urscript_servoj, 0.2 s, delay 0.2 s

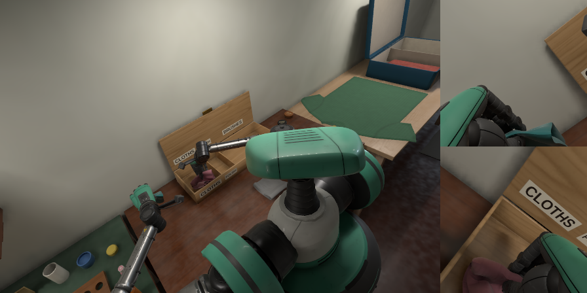R joints 84 18 -82 77 52 -77 63, 599 -4 878, -16 1 -99, 99 -4 -16, 0, tips 15 37 125, 20 51 126, 3 51 126, -12 47 121, -27 49 109. L joints 79 81 -81 128 11 -42 80, 560 249 1001, 58 -7 -81, -81 7 -59, 0, tips 15 -34 124, 24 -48 125, 3 -49 125, -13 -47 122, -28 -49 109. Torso joints 237. Base. Camera -115 288 1692, 65 -40 -65, -62 -77 -15
servoj([1.4668, 0.3073, -1.4323, 1.3414, 0.9057, -1.3439, 1.1060]) # right
rq_move(255) # right
set_thumb([0.015, 0.037, 0.125]) # right
set_index([0.020, 0.051, 0.126]) # right
set_middle([0.003, 0.051, 0.126]) # right
set_ring([-0.012, 0.047, 0.121]) # right
set_little([-0.027, 0.049, 0.109]) # right
servoj([1.3723, 1.4087, -1.4069, 2.2343, 0.1958, -0.7381, 1.3909]) # left
rq_move(255) # left
set_thumb([0.015, -0.034, 0.124]) # left
set_index([0.024, -0.048, 0.125]) # left
set_middle([0.003, -0.049, 0.125]) # left
set_ring([-0.013, -0.047, 0.122]) # left
set_little([-0.028, -0.049, 0.109]) # left
set_torso([0.237])
set_base([0.000, 0.000, 0.0000])

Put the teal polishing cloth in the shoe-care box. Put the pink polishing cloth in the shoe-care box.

servoj([1.4556, 0.2471, -1.4195, 1.1914, 0.9647, -1.2912, 0.9565]) # right
set_thumb([0.017, 0.062, 0.116]) # right
set_index([0.019, 0.035, 0.120]) # right
set_middle([0.004, 0.044, 0.122]) # right
set_thumb([0.017, -0.057, 0.116]) # left
set_index([0.019, -0.036, 0.120]) # left
set_middle([0.004, -0.043, 0.122]) # left
set_little([-0.027, -0.049, 0.109]) # left
set_base([0.000, 0.000, -0.0001])
